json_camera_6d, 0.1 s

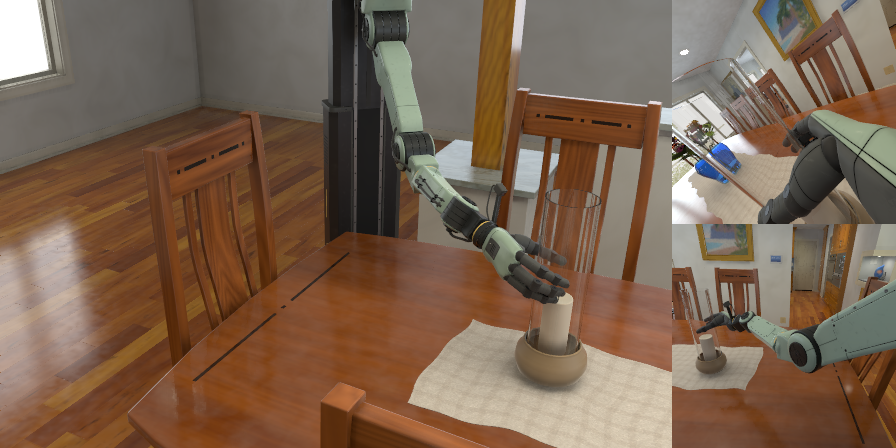R 462 99 1438, 91 39 -12, -29 38 -88, 100, tips 18 -6 148, 26 112 150, 5 113 150, -16 112 145. Camera 924, -1 -92 -40
{"arm": {"position": [0.462, 0.099, 1.438], "rotation": [0.298, -0.836, -0.461, -0.285, 0.383, -0.879], "gripper": 0.100, "thumb": [0.018, -0.006, 0.148], "index": [0.026, 0.112, 0.150], "middle": [0.005, 0.113, 0.150], "ring": [-0.016, 0.112, 0.145]}}

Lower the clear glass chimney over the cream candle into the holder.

{"arm": {"position": [0.461, 0.102, 1.440], "rotation": [0.297, -0.836, -0.461, -0.285, 0.383, -0.879], "gripper": 0.085, "thumb": [0.021, 0.020, 0.150], "index": [0.026, 0.096, 0.151], "middle": [0.006, 0.103, 0.150], "ring": [-0.016, 0.105, 0.146]}}
